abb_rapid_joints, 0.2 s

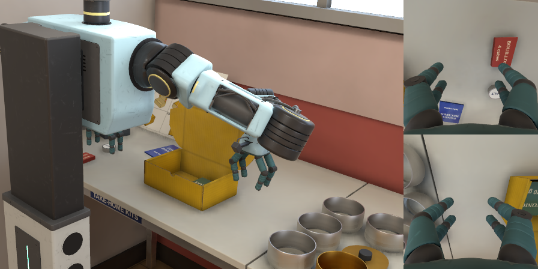R joints 30 70 -48 127 67 -88 -39, 358 -271 915, 0 0 -100, 1 100 0, 58, tips 19 -37 131, 19 37 131, -19 37 131, -19 -37 131. L joints 21 80 -54 127 61 -70 -38, 320 307 853, 1 -1 -100, -7 100 -1, 94, tips 19 55 131, 19 -55 131, -19 -55 131, -19 55 131. Torso joints 760. Base. Camera -744 -1010 1520, 72 60 -35, 66 -75 6
T_ROB_R: MoveAbsJ [29.9,70.4,-48.1,127.0,66.6,-87.5,-39.0], vmax, fine, tool0;
T_ROB_R: g_MoveTo 57.8;
T_ROB_R: Set_thumb [18.5,-36.9,131.3];
T_ROB_R: Set_index [18.6,37.1,131.1];
T_ROB_R: Set_middle [-18.6,37.2,130.9];
T_ROB_R: Set_ring [-18.6,-37.1,131.0];
T_ROB_L: MoveAbsJ [20.5,79.9,-53.9,126.9,61.0,-70.1,-37.7], vmax, fine, tool0;
T_ROB_L: g_MoveTo 94.0;
T_ROB_L: Set_thumb [18.5,55.2,130.9];
T_ROB_L: Set_index [18.6,-55.0,131.1];
T_ROB_L: Set_middle [-18.6,-54.8,131.2];
T_ROB_L: Set_ring [-18.6,55.1,131.3];
Set_torso [759.9];
Set_base [0.0,0.0,0.0];

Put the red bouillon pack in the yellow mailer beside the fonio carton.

T_ROB_R: MoveAbsJ [29.9,70.3,-48.1,127.0,66.5,-87.6,-39.0], vmax, fine, tool0;
T_ROB_R: g_MoveTo 58.1;
T_ROB_R: Set_thumb [18.5,-37.2,131.3];
T_ROB_R: Set_index [18.6,37.0,130.9];
T_ROB_R: Set_middle [-18.6,37.8,131.2];
T_ROB_R: Set_ring [-18.6,-37.2,130.9];
T_ROB_L: MoveAbsJ [14.5,91.1,-57.1,124.3,63.6,-55.4,-43.4], vmax, fine, tool0;
T_ROB_L: g_MoveTo 94.3;
T_ROB_L: Set_thumb [18.5,55.3,130.9];
T_ROB_L: Set_index [18.6,-55.2,131.0];
T_ROB_L: Set_middle [-18.6,-55.0,131.0];
T_ROB_L: Set_ring [-18.6,55.6,131.2];
Set_base [0.1,0.1,0.0];
